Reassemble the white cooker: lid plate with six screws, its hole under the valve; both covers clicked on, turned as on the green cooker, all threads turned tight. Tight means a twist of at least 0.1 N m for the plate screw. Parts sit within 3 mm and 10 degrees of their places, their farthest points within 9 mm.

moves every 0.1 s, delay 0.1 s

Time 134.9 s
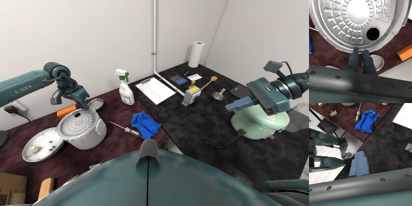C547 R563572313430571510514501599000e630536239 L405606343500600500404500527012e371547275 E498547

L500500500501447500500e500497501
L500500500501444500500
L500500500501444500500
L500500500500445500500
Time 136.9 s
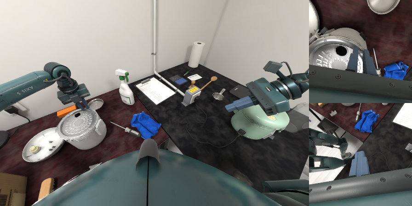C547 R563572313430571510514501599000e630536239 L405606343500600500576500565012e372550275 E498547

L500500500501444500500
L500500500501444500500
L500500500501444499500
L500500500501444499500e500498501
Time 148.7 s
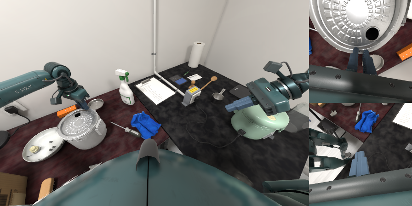C547 R563572313430571510514501599000e630536239 L405606343500600500405500531012e371547276 E498547

L500500500500459500500
L500500501501447500500
L500500500501445499500
L500500500501445499500
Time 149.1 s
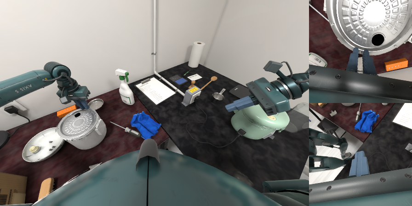C547 R563572313430571510514501599000e630536239 L405605343500600500402500481012e371547276 E498547

L500500500501444500500
L500500500501444500500
L500500500501444500500
L500500500500444500500e500499500
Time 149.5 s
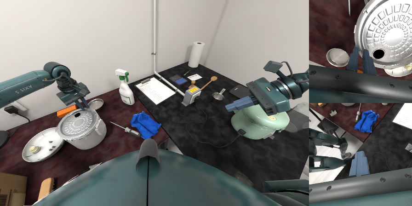C547 R563572313430571510514501599000e630536239 L405605343500600501448500415012e371548275 E498547

L500500500500444499500
L500500500501444499500
L500500499501444500500
L500500500501444500500
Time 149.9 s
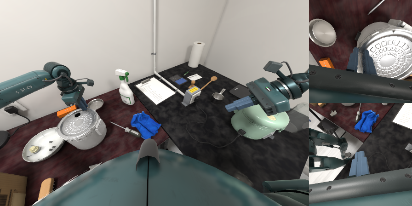C547 R563572313430571510514501599000e630536239 L405606343500600500529500404012e371548275 E498547

L500500500501445500500
L500500500501444500500e500500500
L500500500501444500500
L500500500501445499500
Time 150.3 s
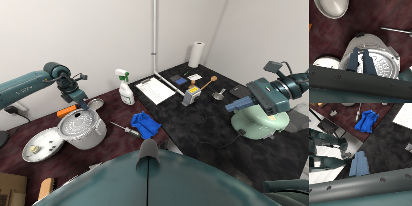C547 R563572313430571510514501599000e630536239 L405606343500600501591500458012e372549275 E498547

L500500500500444499500
L500500500500443500500
L500500500500444500500e500500500
L500500500501444500500
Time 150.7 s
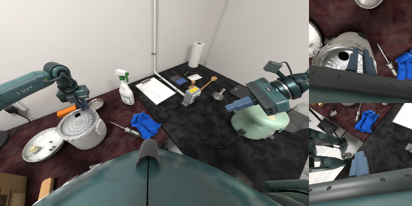C547 R563572313430571510514501599000e630536239 L405606343500600500592500539012e372550275 E498547

L500500500501444500500
L500500500500445500500
L500500500501444500500
L500500500501444500500
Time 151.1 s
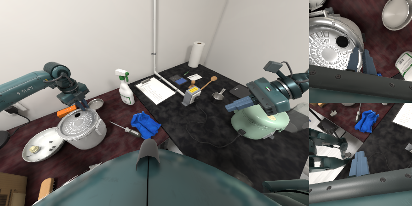C547 R563572313430571510514501599000e630536239 L405605343500600500533500595012e372551275 E498547

L500500500501445499500e500500500
L500500500501444499500
L500500500500446500500
L500500500500464500500
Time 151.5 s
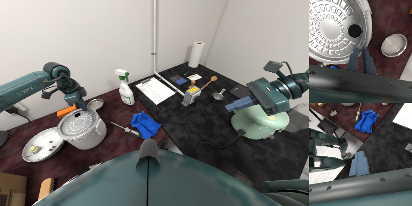C547 R563572313430571510514501599000e630536239 L405605343500600501451499587012e372551275 E498547

L500500500500485500500
L500500500
hold
L500500500500500500488
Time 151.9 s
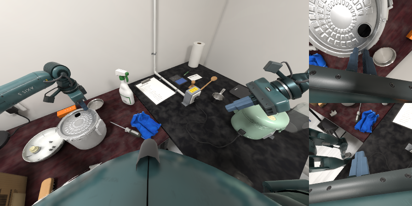C547 R563572313430571510514501599000e630536239 L405605343500600500426500567012e372552275 E498547

L500500500
hold
hold
L500500500500502500500
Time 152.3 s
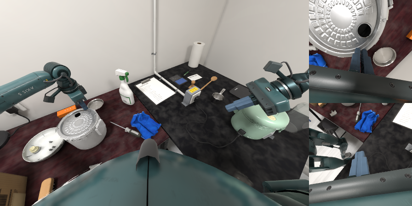C547 R563572313430571510514501599000e630536239 L405605343500600500425500567004e372552275 E498547

L500500500500519500500
L500500500500541500500
L500500500499553500500
L500500500499555501500
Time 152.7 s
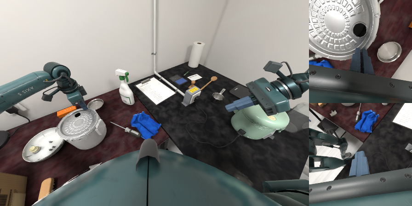C547 R563572313430571510514501599000e630536239 L405605343500600501449499586004e372552275 E498547

L500500500499555501500
L500500500499556500500e499495500
L500500500499557500500
L500500499500557500500
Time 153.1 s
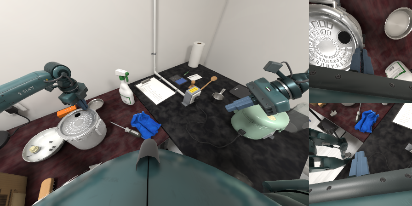C547 R563572313430571510514501599000e630536239 L405606343500600500528500596004e372551275 E498547

L500500499500557500500
L500500499499555500500
L500500499499556501500
L500500499499556501500
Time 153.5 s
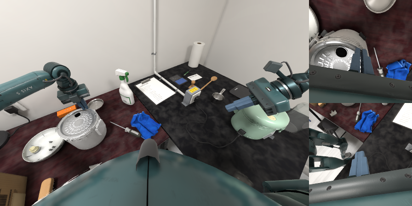C547 R563572313430571510514501599000e630536238 L405606343500600501590499543004e372550275 E498547

L500500499499557500500
L500500499499557500500
L500500499499556500500
L499500499499556501500e500494502
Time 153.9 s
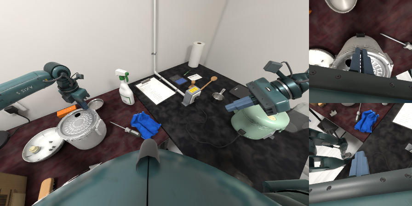C547 R563572313430571510514501599000e630536238 L405606343500600501592500462004e372549275 E498547

L499500499499556501500
L499500499499556501500
L499499499499556500500
L499499499499556500500
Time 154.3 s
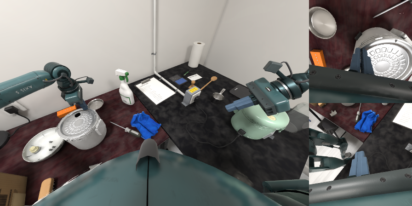C547 R563572313430571510514501599000e630536238 L405606343500600501533501406004e371548275 E498547

L499499500499556501500
L499499500499556501500
L499499500499556501500
L500499500499556500500
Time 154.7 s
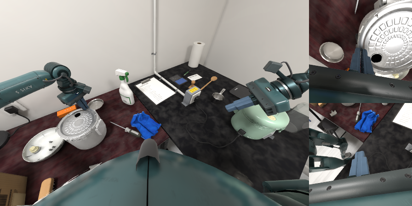C547 R563572313430571510514501599000e630536238 L405606343500600500452500412004e371548276 E498547

L500499500499556500500
L500500499500556500500
L500500500500556501500
L500500500499555501500
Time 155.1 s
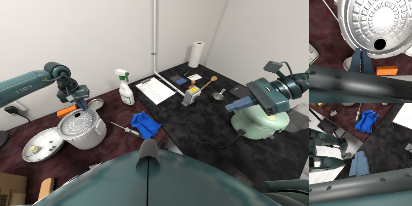C547 R563572313430571510514501599000e630536238 L405606343500600500403501477004e371547275 E498547

L500499500499537500500
L500499500500515500500
hold
hold
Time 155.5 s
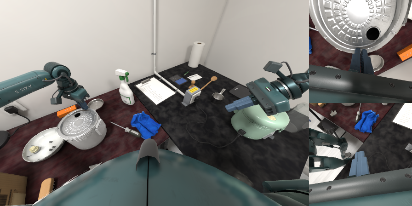C547 R563572313430571510514501599000e630536238 L405606343500600500405500531004e371547275 E498547

L500500500500500500510
L500500500500500500509
hold
hold
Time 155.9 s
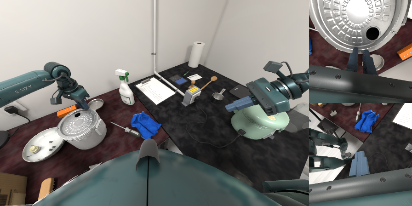C547 R563572313430571510514501599000e630536239 L405606343500600500405500531013e371547276 E498547

L500500500500491500500
L500499500500470500500e500497501
L500498500500453500500
L500497500501447500500
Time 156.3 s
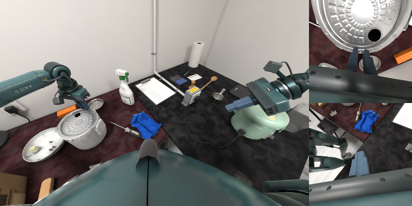C547 R563572313430571510514501599000e630536239 L405605343500600500401500511013e371547276 E498547

L500498500501446500500
L500498500501446499500
L500498500501446499500
L500498500501446500500
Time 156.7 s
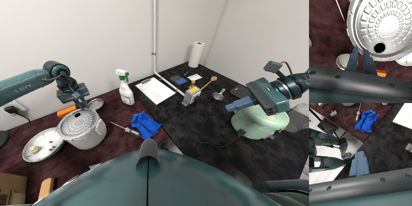C547 R563572313430571510514501599000e630536239 L405604343500600500423500436013e371547276 E498547

L500498500500445500500
L501498500500445499500e500497501
L500498500501446500500
L499498500501446500500
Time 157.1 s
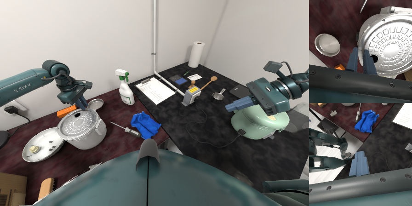C547 R563572313430571510514501599000e630536239 L405603343500600500494500400013e371547276 E498547

L500498500501446500500
L500498500501446500500
L499495500501451499500
L496487502502465498500
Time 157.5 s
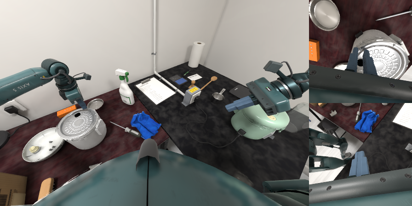C547 R563572313430571510514501599000e630536239 L405602343500600501568501427013e371547275 E498547

L492483504503477498500
L487488506505481499500
L483496507505483499500
L480500508504483499500
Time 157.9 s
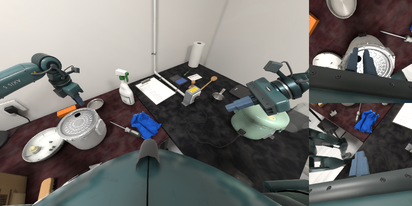C547 R563572313430571510514501599000e630536239 L401597345501600505592501462013e370546273 E498547

L477501509504483500500
L476502509505483500500
L475503509505483500500
L474503510505482500500
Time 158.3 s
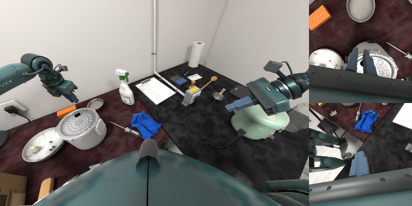C547 R563572313430571510514501599000e630536239 L392597348500599512599501487013e369546271 E498547

L475504510504482500500
L475505509504483500500
L476507509505483500500
L476508509505482501500
